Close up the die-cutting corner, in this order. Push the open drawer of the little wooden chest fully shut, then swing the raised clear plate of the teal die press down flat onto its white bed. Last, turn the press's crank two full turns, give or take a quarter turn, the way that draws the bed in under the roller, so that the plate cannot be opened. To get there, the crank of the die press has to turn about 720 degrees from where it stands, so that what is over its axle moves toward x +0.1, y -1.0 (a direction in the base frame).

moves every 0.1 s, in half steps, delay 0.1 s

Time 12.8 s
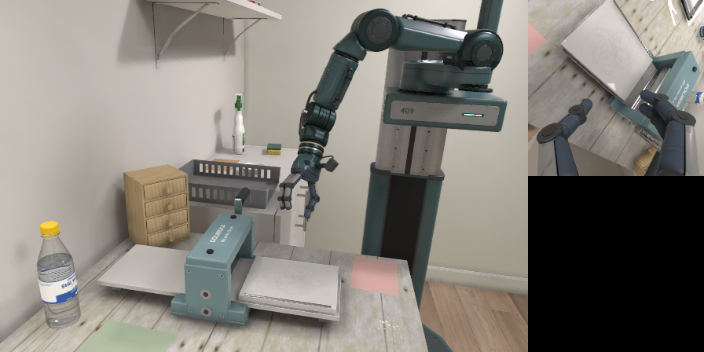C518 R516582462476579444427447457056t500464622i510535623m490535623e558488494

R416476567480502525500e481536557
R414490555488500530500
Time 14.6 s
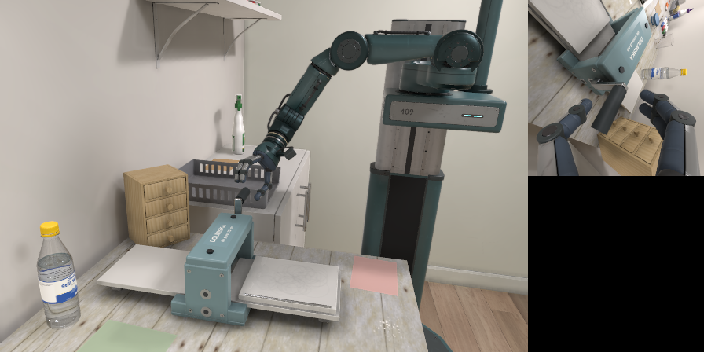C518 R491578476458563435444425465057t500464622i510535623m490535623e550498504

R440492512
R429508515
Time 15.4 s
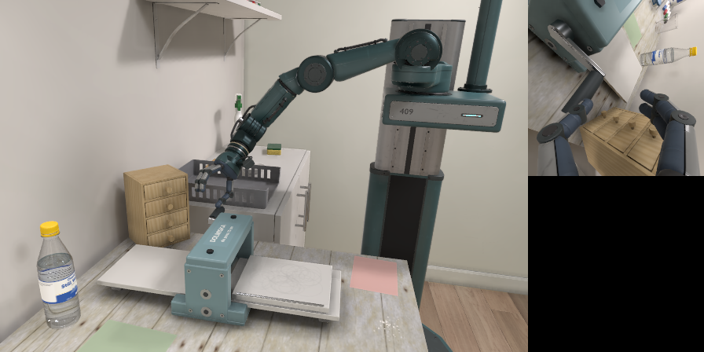C518 R466591481458563435443426464055t500466622i510535623m490535623e532520509

R511592500
R530584495t500498501
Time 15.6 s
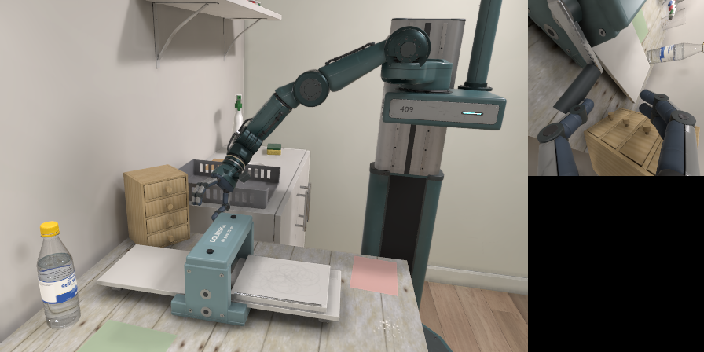C518 R466599481458563435443426465054t500466622i510535623m490535623e531524510

R550572491t500497500
R570552486e546536480
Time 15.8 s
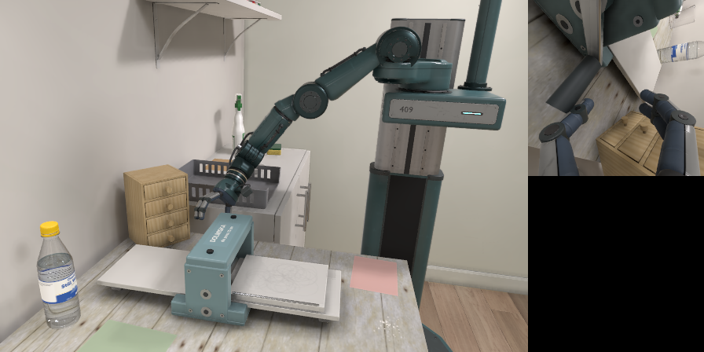C518 R468608481458563435443425465055t500466623i510535623m490535623e532531511

R581532482t500497500
R586508479
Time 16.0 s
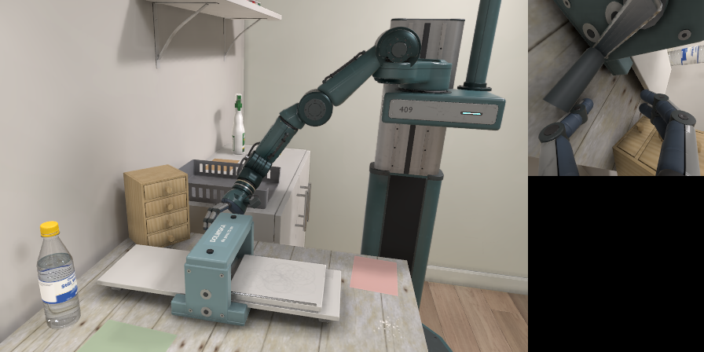C518 R474614480458563435444425465056t500465623i510535623m490535623e536535509

R585488480
R579466482
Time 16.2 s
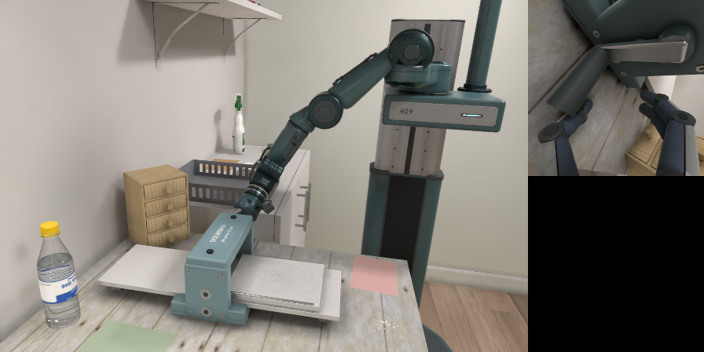C518 R483615478458563435444425464057t500464623i510535623m490535623e542534506

R571448483
R558432488t500498499
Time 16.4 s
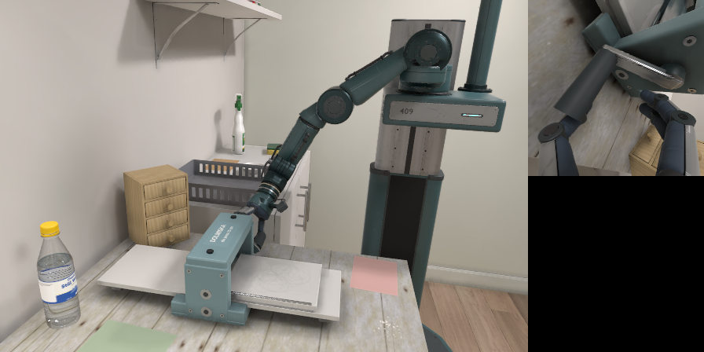C518 R491612476458563435444425464057t500464623i510535623m490535623e548530504

R544420492t500499499e552426495
R528412494e542420497
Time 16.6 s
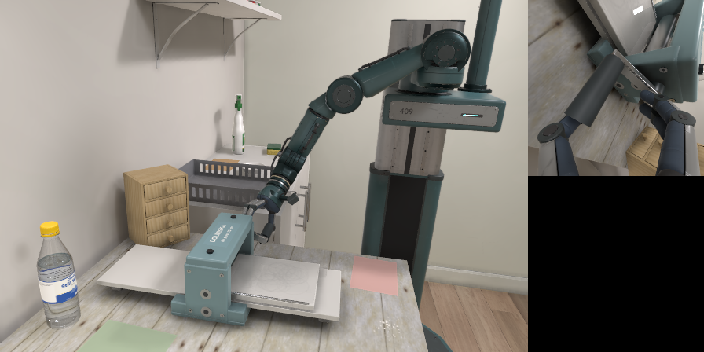C518 R498604475458563435444425464058t500462622i510535623m490535623e556519503

R512406498e522414500
R488406502t500502500
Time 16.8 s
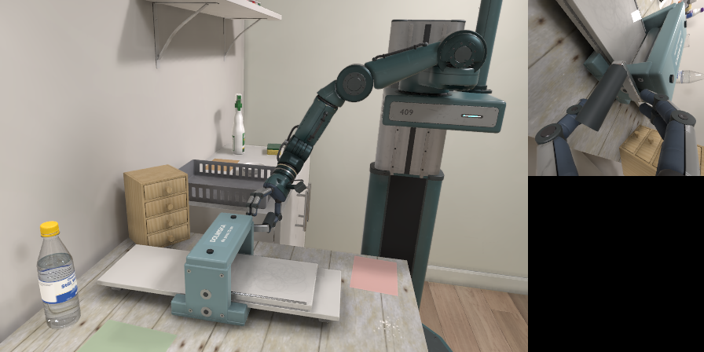C518 R500597474458563435444425464059t500461622i510535623m490535623e557515503

R467414509t500503500
R447432512t500504500
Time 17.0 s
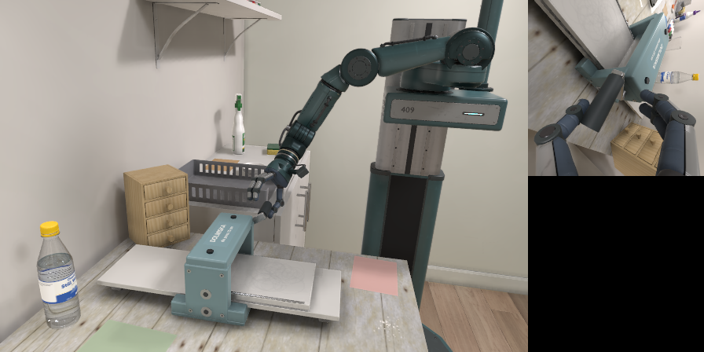C518 R499585474457563435444425465060t500460622i510535623m490535623e557503503

R431448516t500505500e466482500
R421472518t500506500
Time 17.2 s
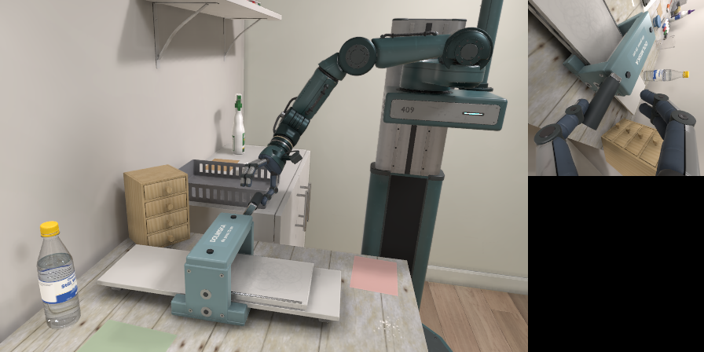C518 R493578475458563435444425465061t500460622i510535623m490535623e554500503

R417494519t500507500
R419518518t500507500
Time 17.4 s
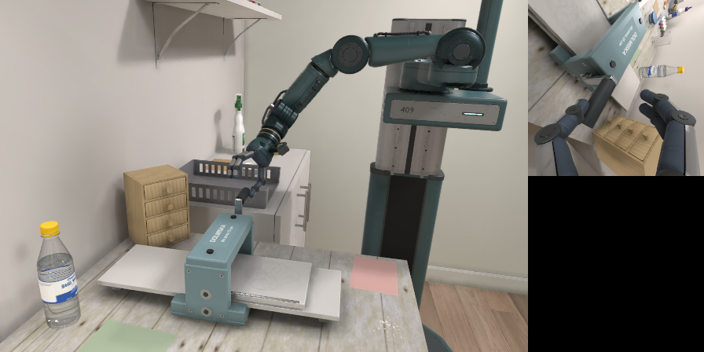C518 R487576477458563435444425464060t500460622i510535623m490535623e551501503

R425536516t500507500
R437556514t500506500
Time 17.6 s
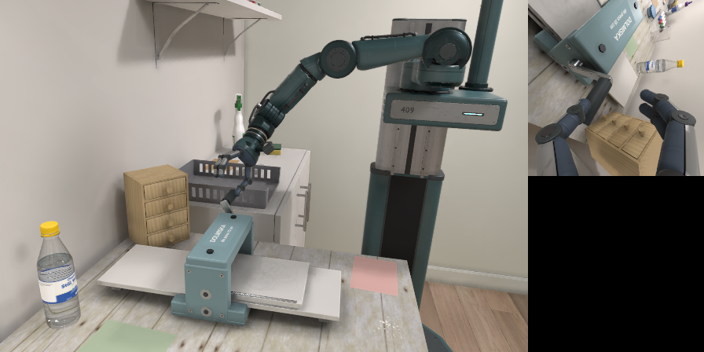C518 R476579479458563435443426464057t500463622i510535623m490535623e541507505

R449568513e459574516
R467580509e472580515
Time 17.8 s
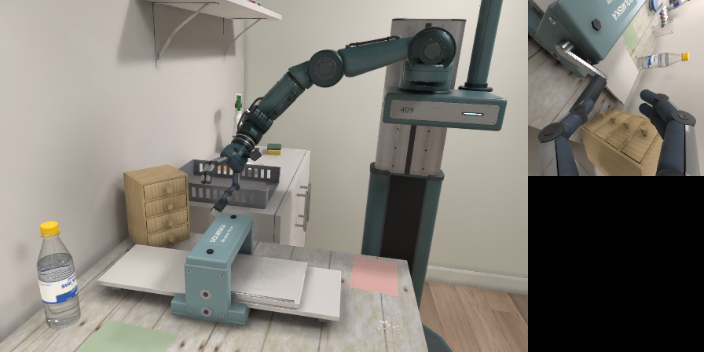C518 R469585480458563435443426464052t500469622i510535623m490535623e535515507

R484586504t500498500e480578514
R504590500t500496500e492576514
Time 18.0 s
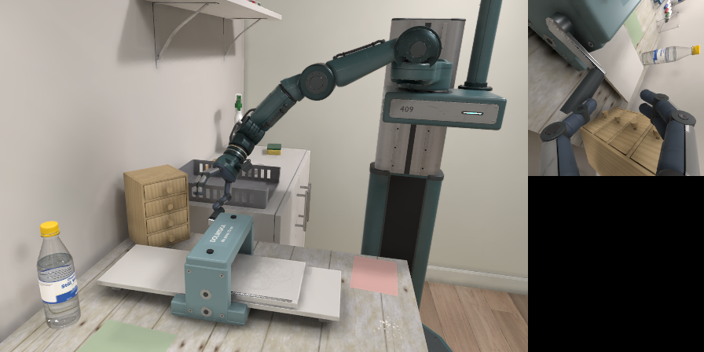C518 R466592481458563435443426464051t500470622i510535623m490535623e534519508

R520588497t500495500
R540578493t500494500
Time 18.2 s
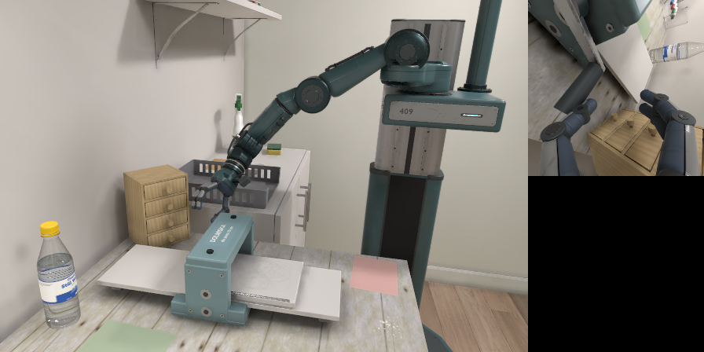C518 R466604481458563435444425464052t500469622i510535623m490535623e533531510

R560564490t500494500
R575542484e549524477
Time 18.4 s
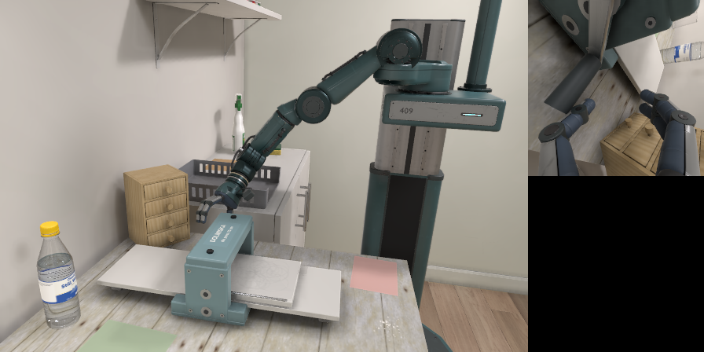C518 R469610480458563435444425464054t500467622i510535623m490535623e534534510

R585520480t500496500e565510468
R585496480e567486468
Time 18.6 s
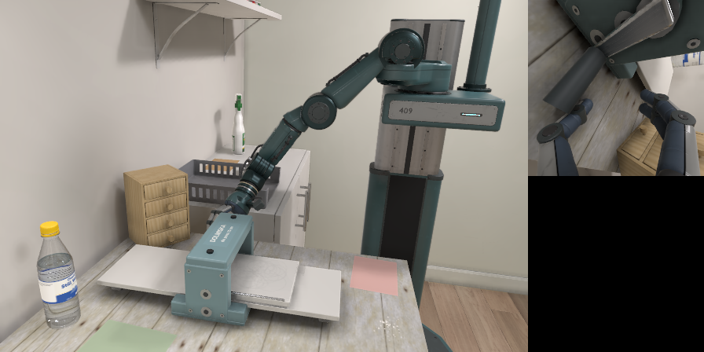C518 R479616479458563435444425464057t500464622i510535623m490535623e543537506

R583476481e568470471
R575456484
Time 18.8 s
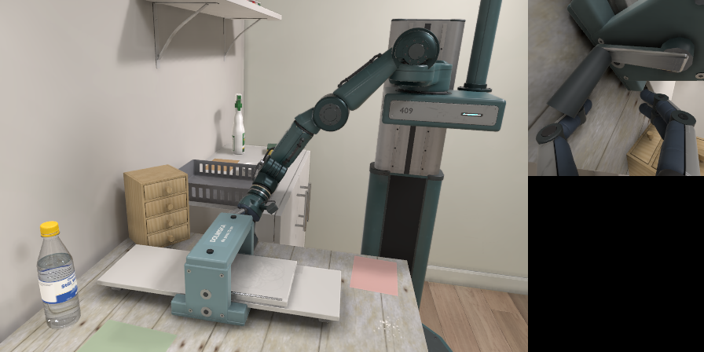C518 R485615477458563435444425464057t500463622i510535623m490535623e546535505

R566438487t500499501
R550426489
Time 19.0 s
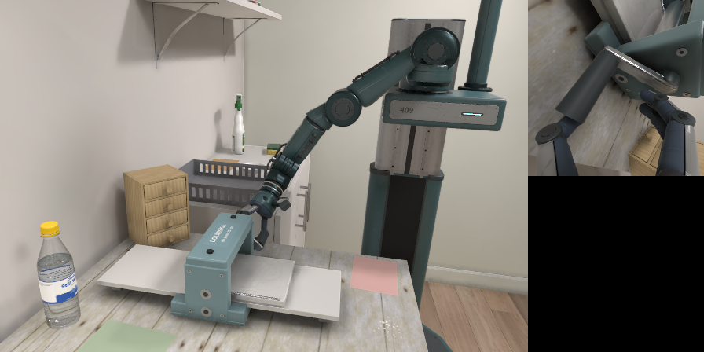C518 R495609475458563435444425464058t500462622i510535623m490535623e556528502

R534416493
R516408498t500501500
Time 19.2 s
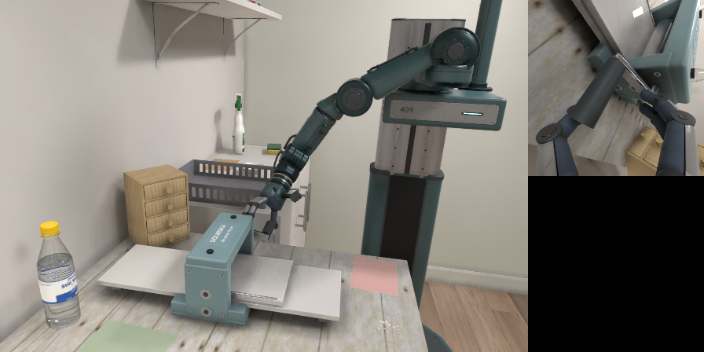C518 R499602474458563435444425464060t500461623i510535623m490535623e560520502

R500404500t500502500
R480414503t500503500e505436502
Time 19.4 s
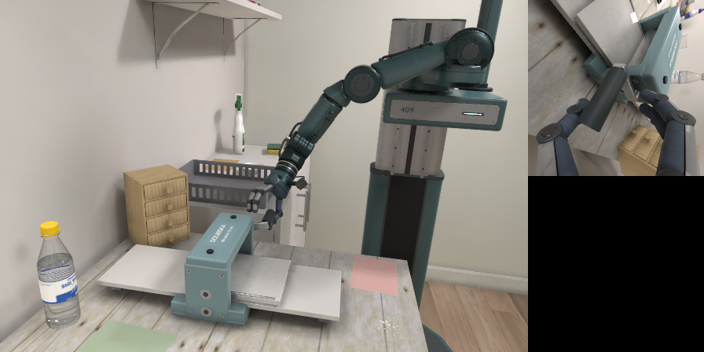C518 R501592474457563435444425464060t500460623i510535623m490535623e562511503

R464430507
R459450510t500505499
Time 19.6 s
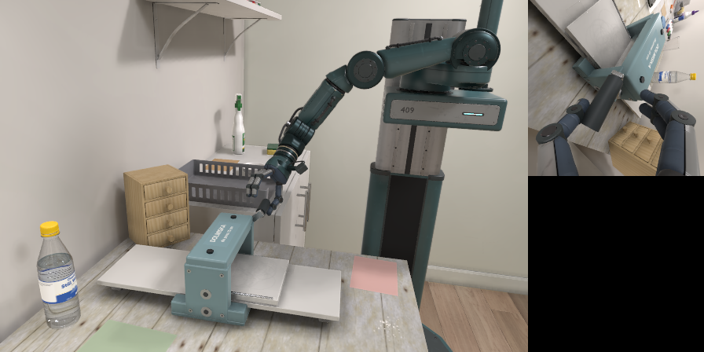C518 R498584474457563435444425465060t500460623i510535623m490535623e561506503

R459466510
R465482509t500507499
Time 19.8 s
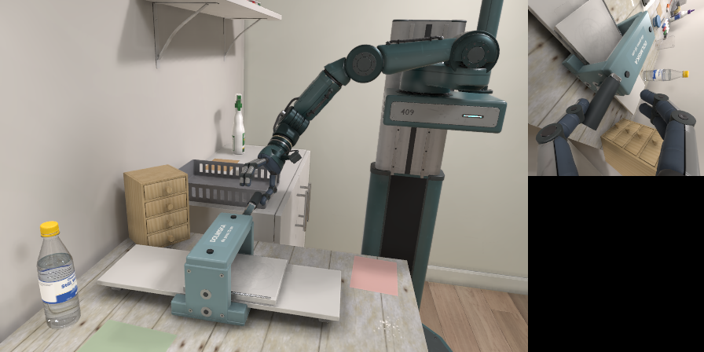C518 R494579475458563435444425465061t500460623i510535623m490535623e559505503

R475490508
R487494505t500507499
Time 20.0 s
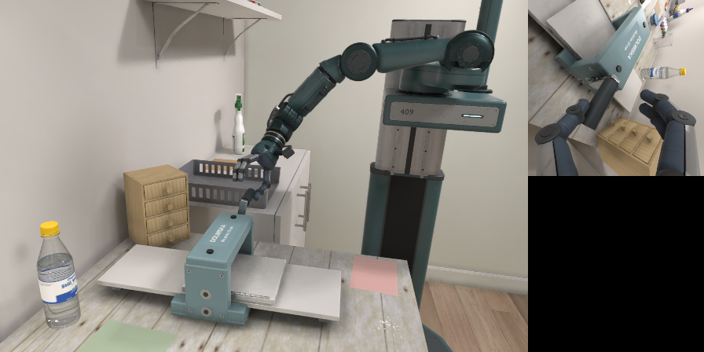C518 R490578476458563435444425465060t500461622i510535623m490535623e556505503

R497496503t500507499
Rt500508500
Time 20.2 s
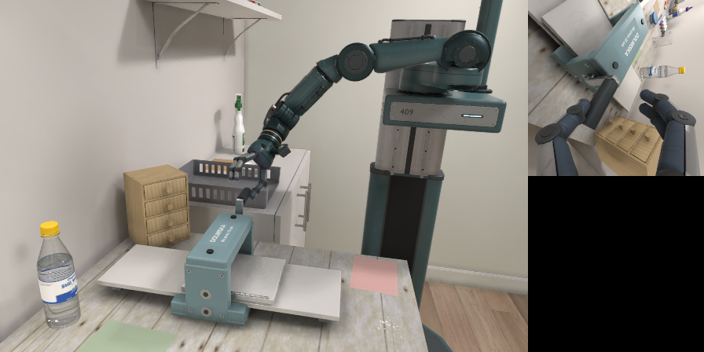C518 R489577476458563435444425465059t500461622i510535623m490535623e556505503

hold
R501496504503500501500t500502500i500504500m500505500
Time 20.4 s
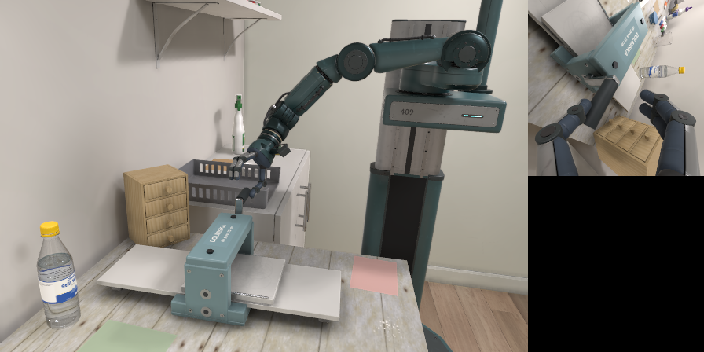C518 R489577476458563435444425465057t500464622i510535623m490535623e556505503

R508484510506500500500t500499500i500506500m500506500
R516468519512500498500t500499500i500503500m500503500
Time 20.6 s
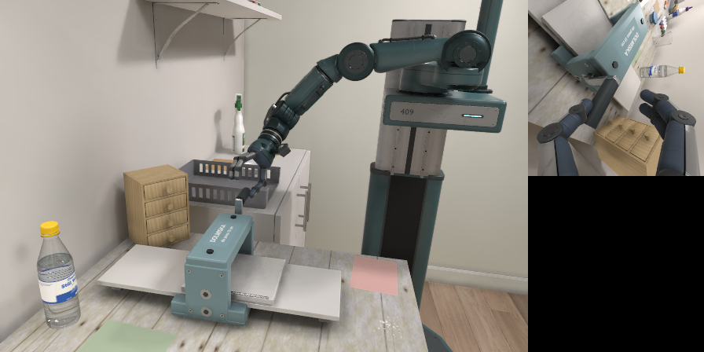C518 R490577477457564436444426464058t500464622i510537623m490537623e557503503

R522452528519500495500t500489500i500510500m500509500
R523440532526500494500t500479500i500517500m500517500
